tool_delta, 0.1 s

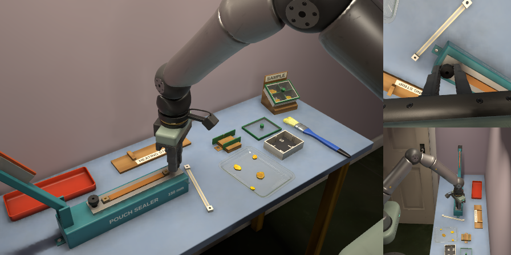R -33 604 697, 0 100 0, -32 0 -95, 22. Camera 685, 1 58 81, 100 -1 0

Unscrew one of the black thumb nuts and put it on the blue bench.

R500500500500500482489
